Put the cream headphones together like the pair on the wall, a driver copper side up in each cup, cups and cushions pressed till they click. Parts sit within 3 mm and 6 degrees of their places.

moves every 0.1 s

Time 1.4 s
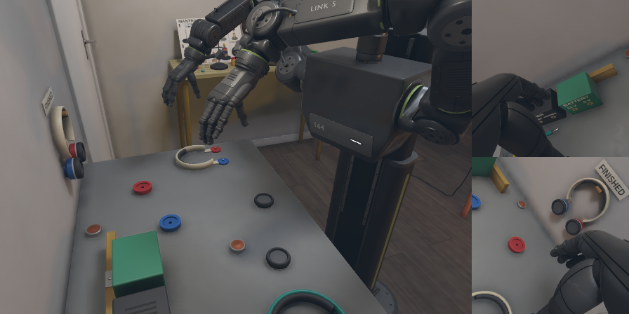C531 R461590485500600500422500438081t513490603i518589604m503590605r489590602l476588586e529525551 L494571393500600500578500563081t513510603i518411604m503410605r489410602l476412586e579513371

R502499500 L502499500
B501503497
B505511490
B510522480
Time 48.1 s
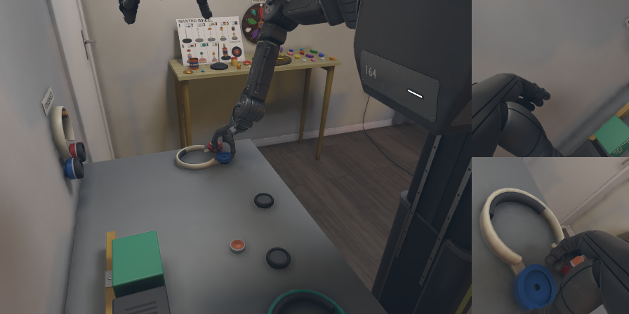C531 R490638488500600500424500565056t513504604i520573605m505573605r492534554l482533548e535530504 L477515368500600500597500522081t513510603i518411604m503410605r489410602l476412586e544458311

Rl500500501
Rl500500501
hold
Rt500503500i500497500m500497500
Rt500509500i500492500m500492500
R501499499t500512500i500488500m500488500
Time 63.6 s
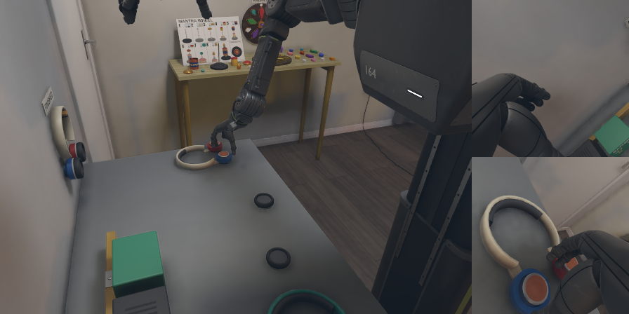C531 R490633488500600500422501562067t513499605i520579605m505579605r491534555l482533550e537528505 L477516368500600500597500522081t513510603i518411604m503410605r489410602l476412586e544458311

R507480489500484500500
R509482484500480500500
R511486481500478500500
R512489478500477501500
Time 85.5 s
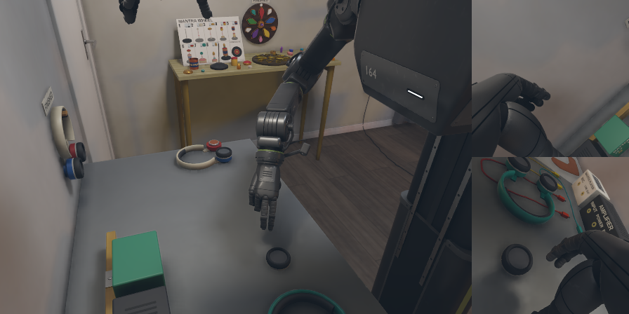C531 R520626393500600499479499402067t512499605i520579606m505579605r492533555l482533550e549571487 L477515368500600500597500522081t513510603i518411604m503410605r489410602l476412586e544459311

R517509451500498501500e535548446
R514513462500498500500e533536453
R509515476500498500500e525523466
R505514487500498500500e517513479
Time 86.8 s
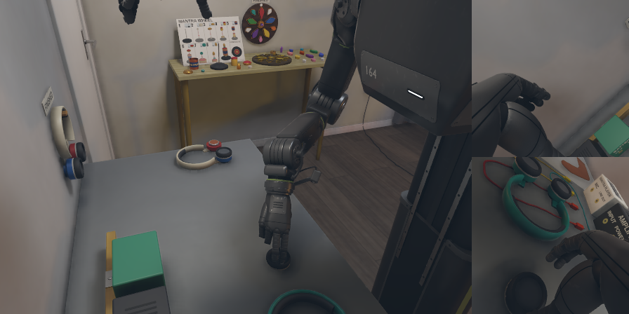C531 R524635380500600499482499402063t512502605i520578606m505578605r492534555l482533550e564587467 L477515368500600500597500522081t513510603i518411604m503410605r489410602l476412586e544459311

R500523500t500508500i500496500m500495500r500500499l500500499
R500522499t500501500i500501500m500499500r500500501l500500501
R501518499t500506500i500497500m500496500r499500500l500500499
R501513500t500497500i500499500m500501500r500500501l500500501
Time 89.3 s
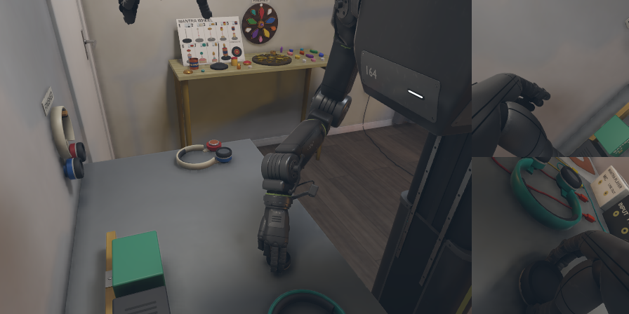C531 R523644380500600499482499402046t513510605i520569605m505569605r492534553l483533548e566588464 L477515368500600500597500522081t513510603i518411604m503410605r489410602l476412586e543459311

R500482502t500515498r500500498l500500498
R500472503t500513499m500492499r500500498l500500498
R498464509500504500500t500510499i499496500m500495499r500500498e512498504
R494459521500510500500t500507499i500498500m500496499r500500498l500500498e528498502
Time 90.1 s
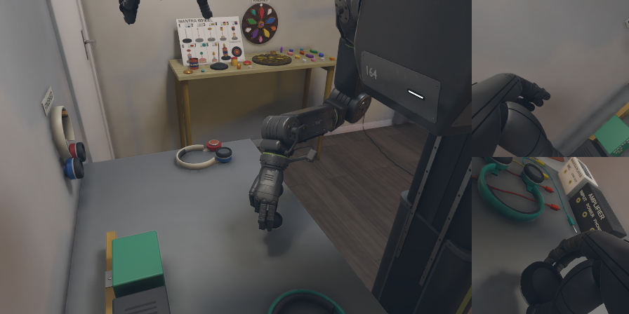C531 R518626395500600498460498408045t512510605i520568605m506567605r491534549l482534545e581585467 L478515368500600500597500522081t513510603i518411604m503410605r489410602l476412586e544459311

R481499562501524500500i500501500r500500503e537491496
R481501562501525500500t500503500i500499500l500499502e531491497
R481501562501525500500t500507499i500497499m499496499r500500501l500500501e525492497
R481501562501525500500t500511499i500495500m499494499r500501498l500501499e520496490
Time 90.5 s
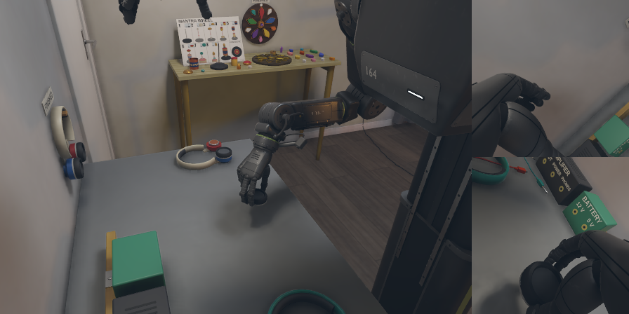C531 R511626416500600498436499423046t512510605i520568605m505568605r492534552l482533547e592582467 L477516368500600500597500522081t513510603i518411604m503410605r489410602l476412586e543459311

R481501562501524500500l501501498e515499489
R481501562501524500500m500494499e509500492
R481501562501525500500t501507500i499497500m500496500r500501498l500501498e504500497
R480500562501525501500t501505500r500500499l500500499e499504490
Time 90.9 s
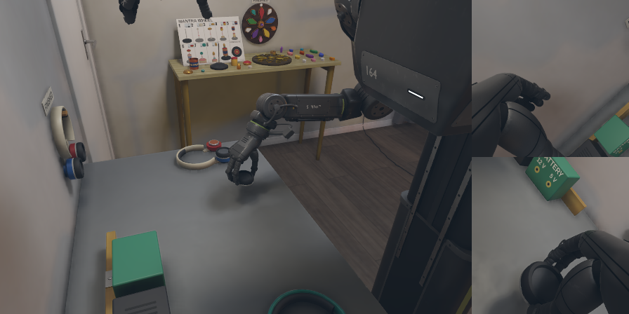C531 R505626434500600498419499441044t512511604i520568606m505567605r492535550l482534545e595581465 L477515368500600500597500522081t513510603i518411604m503410605r489410602l476412586e543459311

R480500561501525501500t501504500i500498500m500497500e495509485
R481500561501525500500t500503500i500499500r500499502l500499502
R481501561501525500500m500498500
R481501561501525500500t499502500r500499503l501499503
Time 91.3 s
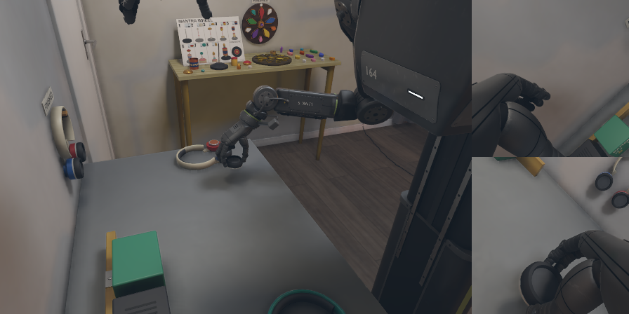C531 R497626458500600499405499470045t513510605i520568606m505567606r492535550l482534546e593584461 L477516368500600500597500522081t513510603i518411604m503410605r489410602l476412586e543459311

R481500561501525500500e479506502
R481500562501524500500t500504500m500497499e475508499
R480500562500524500500t500506500i500498500e469511494
R480500561500525500500t500509499i500497499m500496498r500500499l500500499
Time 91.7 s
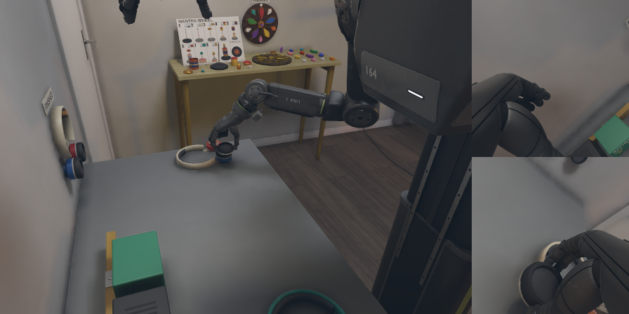C531 R490627479500600499400500498046t512509605i520568606m505567606r492534552l482533547e585587461 L477515368500600500597500522081t513510603i518411604m503410605r489410602l476412586e543459311

R481500560501525500500t501513498i500495499m500494498r500500498l500500498e461511492
R482500558501525500500t501512499m500494499e458509493
R484500553501525500500t500509499i500496500m500495499r500500498l500500498
R486500545501525500500t500506500i500497500m500496500r500501498l500501498
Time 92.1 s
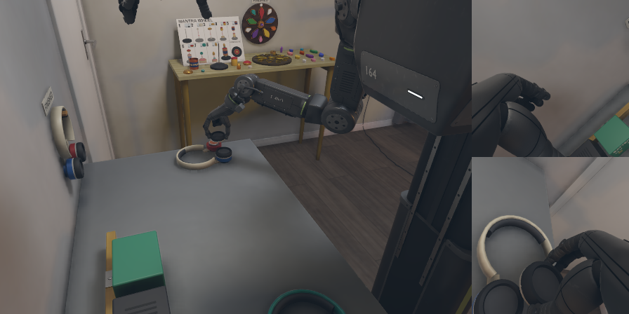C531 R484627499500600498404500526044t512511604i520568605m505567605r492534550l482533545e572590459 L477516368500600500597500522081t513510603i518411604m503410605r489410602l476412586e544459311

R489499535501523500500t500504500i500498500m500497500l500501499e467503492
R492499526501519500500t500503500i500499500r500501500l500501500e472503489 L502499499
R496500516500513501500t500503500m500498500r500500502l500500502e479502490
R498500508t500502500r500500503
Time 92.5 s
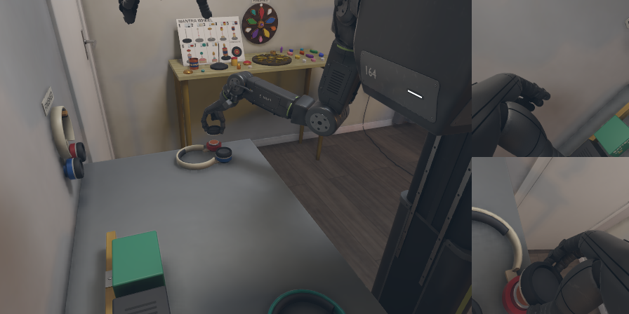C531 R481627509499600498412500548045t512510605i520568605m505567606r492535549l482534545e562591457 L477515368500600500597500522081t513510603i518411604m503410605r489410602l476412586e544459311

Ri499500500r500499503l500499502
R501499500501501500500l501499502
Rt501505500i500499500
R501499499t501507499i500497500m500497499
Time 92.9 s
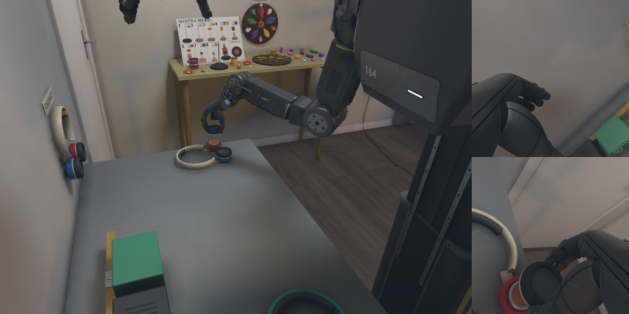C531 R480627510499600499413500550046t512509605i520568605m505567606r492534552l482533547e561591456 L477515368500600500597500522081t513510603i518411604m503410605r489410602l476412586e544458311

Rt501509499m500496499r500501498l500501499
Rt500508499r500500498l500500498
Rt500506500
R501501499t500504500i500498500m500497499r500500499l500500499
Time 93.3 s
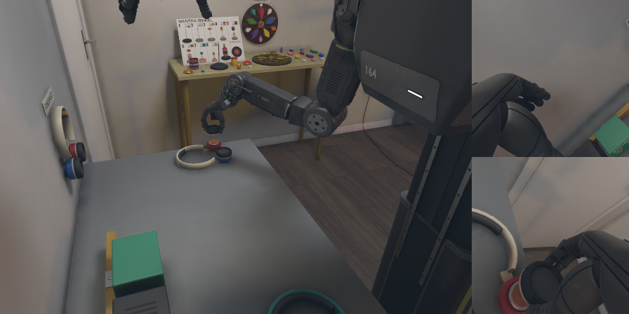C531 R480627510499600499413500550045t513510604i520568605m505567605r492534551l482533546e561591456 L477515368500600500597500522081t513510603i518411604m503410605r489410602l476412586e544459311

R501505499t500503500
R501511499t500503500i500499500r499500501l500500501
R501515499
R501517499t500506500i500498500e501500501
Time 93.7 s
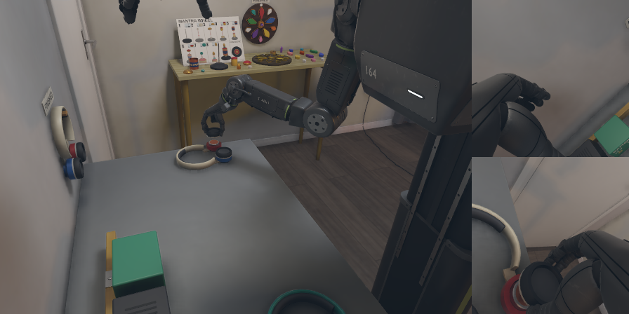C531 R480630510499600499413500550046t512509605i520568605m505567605r491534551l482533546e561591455 L477515368500600500597500522081t513510603i518411604m503410605r489410602l476412586e544458311

R501517498500501500500t500508500i500497500m500496500e501500501
R501515499t500509499m500496499r500501499l500501499e501500502
R501511499t500508499r500501498
R501509499l500501498
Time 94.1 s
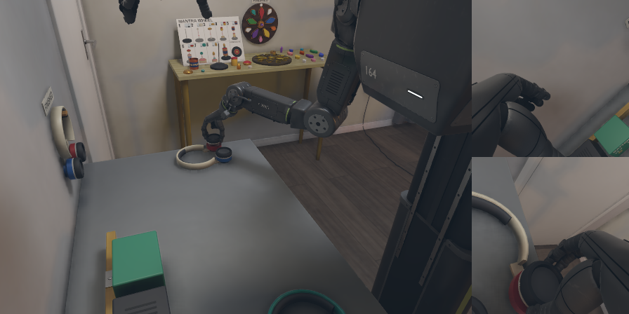C531 R480636510499600498414500551046t512509605i520568606m505567605r491535551l482534546e561591456 L477515368500600500597500522081t513510603i518411604m503410605r489410602l476412586e544459311

R501506499
R501505499t500512499i499495499m500494499r500501498
R501503499t501516498i499493499m500492498l501500499
R501502499t501518498i499492499m500491498r500501498l500501498
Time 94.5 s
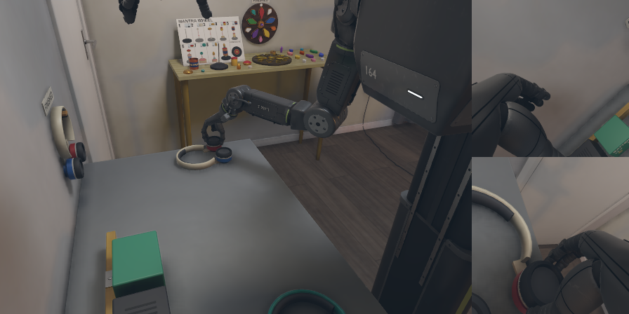C531 R480638510499600498414500551048t512508604i520569605m505568605r491536549l482534544e561591455 L477515368500600500597500522081t513510603i518411604m503410605r489410602l476412586e544459311

Rt501519498
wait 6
R501499499t501509500i499496500m500495500
Rt500499500i500499500m500499500
Ri500501500m500501500
Rt500499500i500502500m500502500
Rt500499500i500503500m500503500
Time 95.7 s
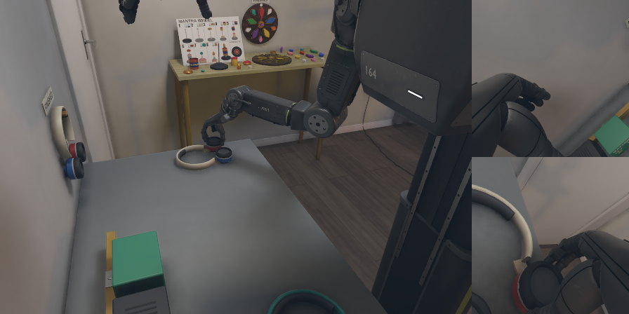C531 R480638509499600499414500551053t512505604i520571605m505570605r491536547l481535543e561591455 L477515368500600500597500522081t513510603i518411604m503410605r489410602l476412586e544459311

Rt500498500i500503500m500503500
Rt500497500i500503500m500503500
Rt500499500m500503500r500499503l500500502
R501496500l501498504
R501491500r500497504l501497504
R501489500501499500500t501501500r500499505l501498504
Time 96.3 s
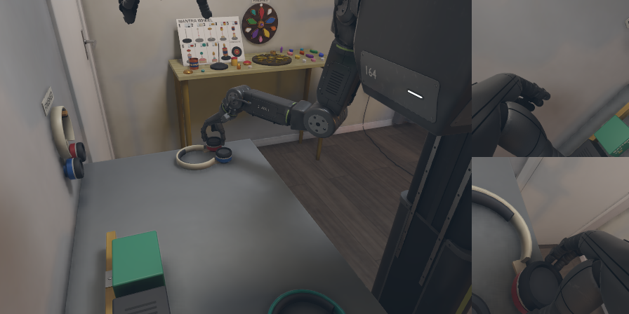C531 R480638510499600499414500551058t512503604i520574605m505574605r491535550l482534546e561591455 L477515368500600500597500522081t513510603i518411604m503410605r489410602l476412586e544459311

Rl500500502
Rl500500502
R501498499500500500500r500500502
Rl500500501
Rl500500501
hold
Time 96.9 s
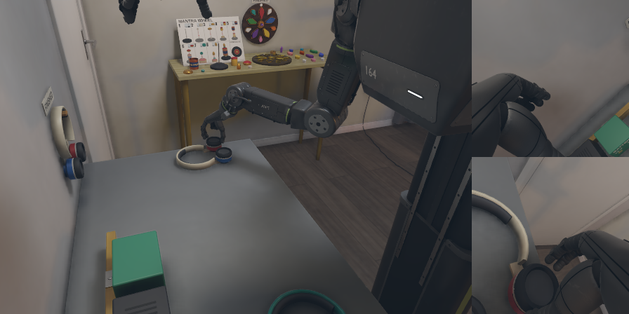C531 R480636510500600499414500550057t513504604i520574605m505574605r492534555l482533550e561591455 L477515368500600500597500522081t513510603i518411604m503410605r489410602l476412586e544459311

hold
Rt500506500i500494500m500494500
Rt500511500i500489500m500489500
Rt500512500i500488500m500488500
Rt500502500i499500500m501500500l501500500
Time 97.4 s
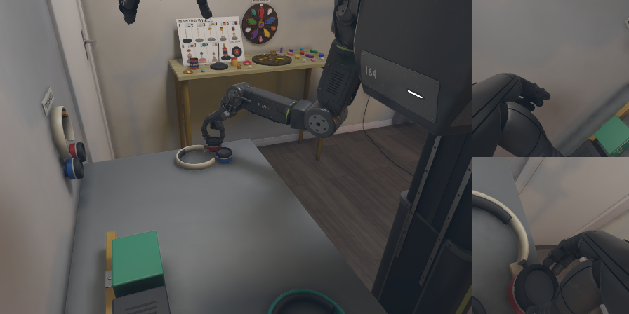C531 R480636510499600499414500550046t513509605i521567606m505566606r492534555l482533550e561591455 L477515368500600500597500522081t513510603i518411604m503410605r489410602l476412586e544459311

R501500500t501507499i499500499m500501499r500500499l501500499
R501503500i499500500r500500498l501500498
R501506500t501509499i500496499m500497499
R501508499t500507500i500494500m500495500r500500498l500500498
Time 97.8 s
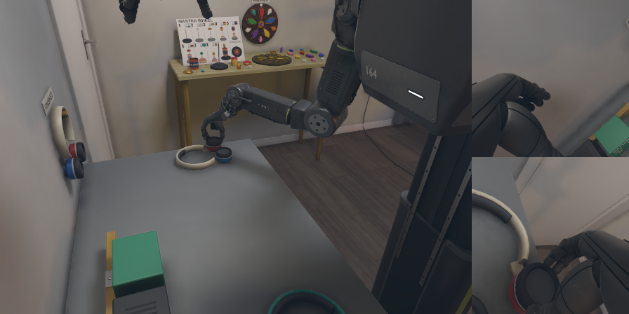C531 R480636510499600499414500550047t513510604i520569605m505569605r492534554l482533548e561591456 L478515368500600500597500522081t513510603i518411604m503410605r489410602l476412586e544459311

R501510499r500500498
R501512499t500508500m500496500l500501499
R502513499i499495500r500501498l500501499
R502514499
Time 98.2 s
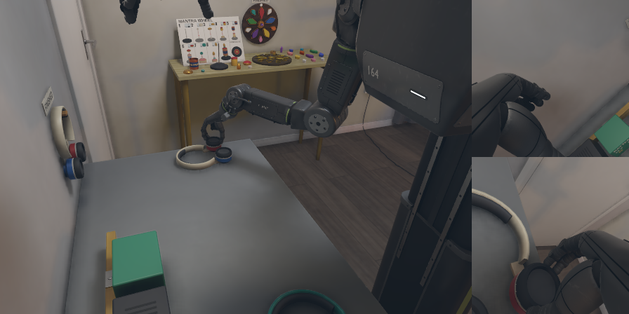C531 R480637510499600500414499550048t512508604i520569605m505568605r492534551l482534546e561591456 L478515367500600500597500522081t513510603i518411604m503410605r489410602l476412586e543459311

R502514499
R502514499
R501507500t501512499m500495499r500500499l500500499
R502506499t501514499i500494500
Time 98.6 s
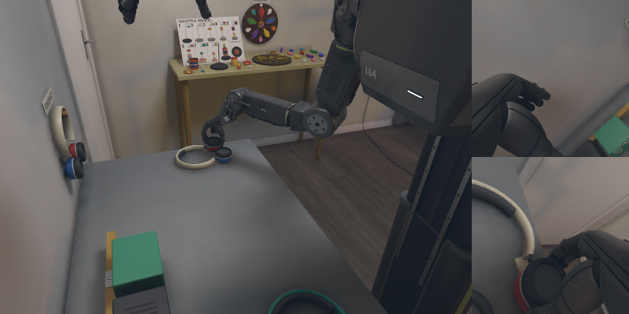C531 R480640510499600499414500550048t512508604i520569605m505568605r492535551l482534546e561591455 L477515368500600500597500522081t513510603i518411604m503410605r489410602l476412586e543459311

R502508499
R502510499t502516498i499493499m500494499r500501498l500500499
R501511499
R501511499t502517498i499491499m500493499l500501498
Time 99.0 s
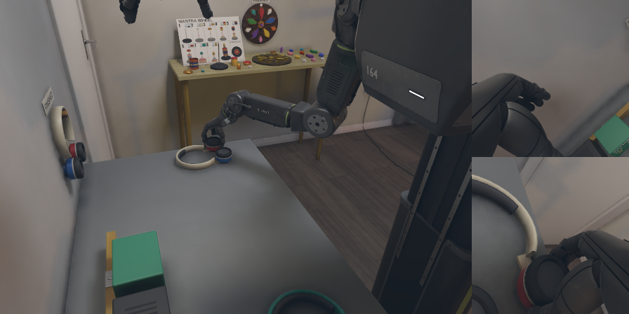C531 R480642510499600499414500550047t512509604i520569605m505568605r492535549l482534545e560591455 L478515368500600500597500522081t513510603i518411604m503410605r489410602l476412586e543459311

R501511499
R501510499r500501498
R501511499
R501512499
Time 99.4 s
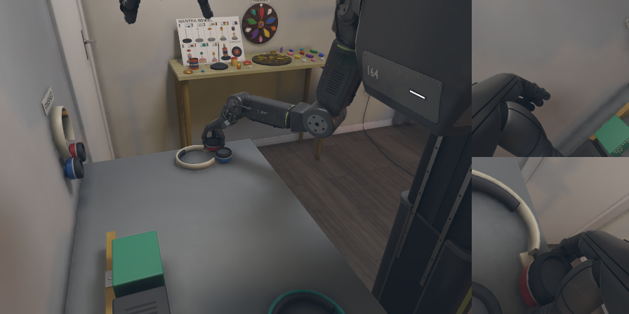C531 R480644510499600500414499550046t512509604i520569605m505567604r492536547l481535543e560591455 L478515367500600500597500522081t513510603i518411604m503410605r489410602l476412586e543459311

R501511499
R501512499
R501513499
R501513498
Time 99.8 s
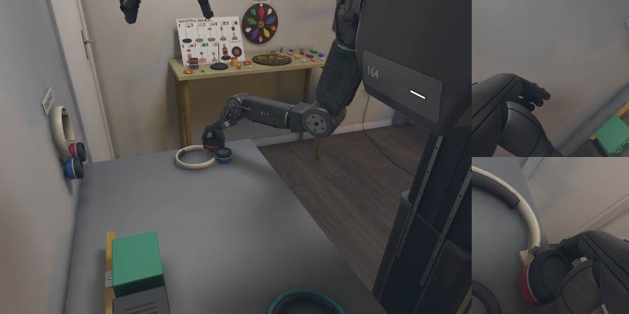C531 R480644510499600500414499550045t513509604i520567605m505565604r492537546l481535543e559591455 L478515367500600500597500522081t513510603i518411604m503410605r489410602l476412586e543459311

R501513498
R501514498
R501515498
hold
hold
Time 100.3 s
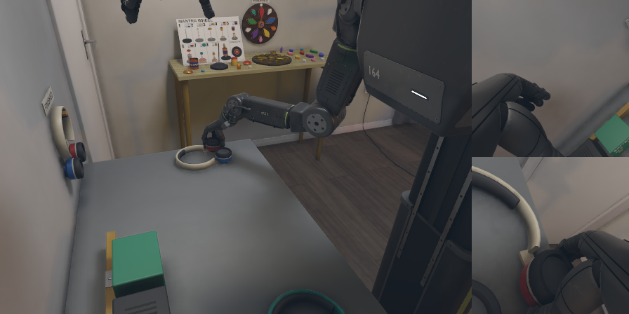C531 R480644510499600500414499550045t513509604i520567605m505565604r492537546l481535543e559591455 L478515367500600500597500522081t513510603i518411604m503410605r489410602l476412586e543459311

R501516498
hold
hold
hold
hold
hold
hold
hold
hold
R501517498
hold
R501518498
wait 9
R500506500t500509500i499497500m500498500
R501509498t500499500i500499500m500499500
R501506498i500501500m500501500
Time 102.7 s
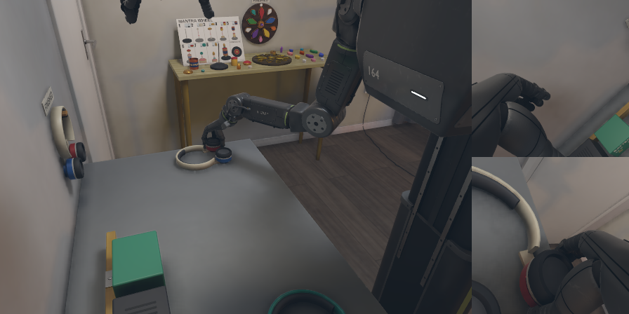C531 R480644510499600499414500550046t513508604i520567605m505565604r492537546l481535543e559591455 L478515367500600500597500522081t513510603i518411604m503410605r489410602l476412586e543459311

R502504498t500498500i500502500m500502500
R502503498t500498500i500503500m500503500
R502502498t500498500i500504500m500504500
R502501498t500493500i500509500m500511500r500498502l500500501
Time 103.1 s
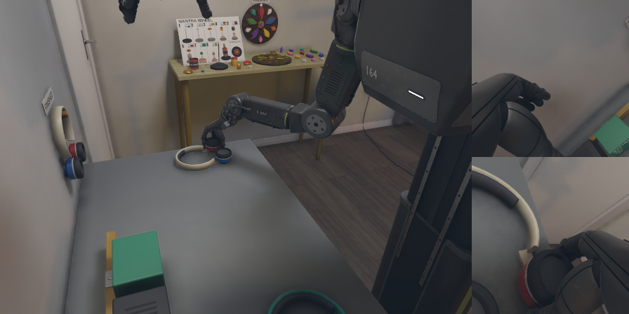C531 R480644510499600499414500550049t513506604i520569605m505567604r492536546l481535543e560591455 L477515368500600500597500522081t513510603i518411604m503410605r489410602l476412586e543459311

R502499499i500511500m500512500r500498505l501498503
R501496499500497500500t500493500i500510500m501512501r500499504l501498504
R501491500500494500500t500499500m501508501r500498504l500499502
R501486500500489500500t500502501i500499501m500501501r500499504l500500501
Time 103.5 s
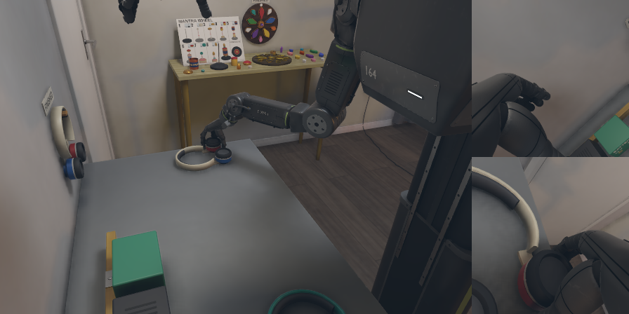C531 R480643510499600499412500548069t512499604i520580605m505581605r492534551l482533547e560591455 L477515368500600500597500522081t513510603i518411604m503410605r489410602l476412586e544459311

R502483499500485500500i500497500m500497500r500499504l500500501
R502482499500482500500t500502500m500496500r500501503
R501482500500481501500i500498500m500497500r500500501l500500501
R501483500500481501500r500500501l500500501
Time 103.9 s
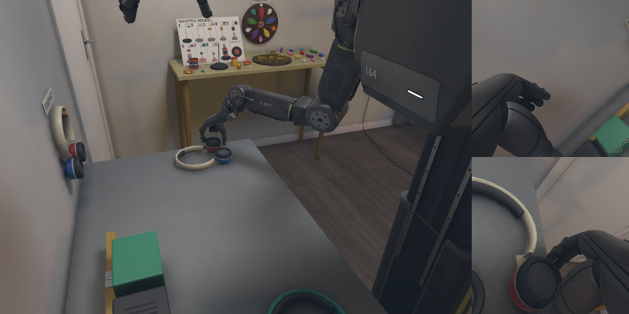C531 R480638510500600499405500530063t512502604i520577605m505578605r492534555l482533548e563589462 L477515368500600500597500522081t513510603i518411604m503410605r489410602l476412586e544459311

R501484499500482500500l500500501
R501486499500484500500l501500502
R501489499499487500500
R501493499499491501500
